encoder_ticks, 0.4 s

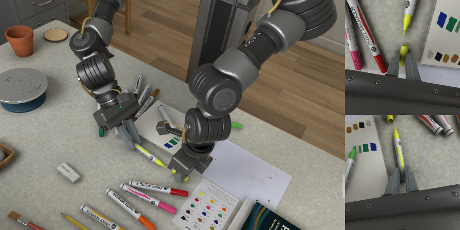R joints 52 -16 4 14 -38 -50 -43, 625 90 18, 5 61 -79, 100 -9 0, 13. L joints 77 15 -123 46 -50 21 35, 632 247 16, -1 -14 -99, -100 9 0, 14. Torso joints 781. Camera 1046 398 660, -63 -31 -71, -54 84 11
2635,1869,2098,2208,1611,1483,1556,13,2929,2220,651,2568,1481,2290,2450,14,781

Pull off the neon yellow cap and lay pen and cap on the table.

2634,1869,2100,2209,1616,1482,1552,0,2927,2219,651,2568,1482,2289,2450,0,781
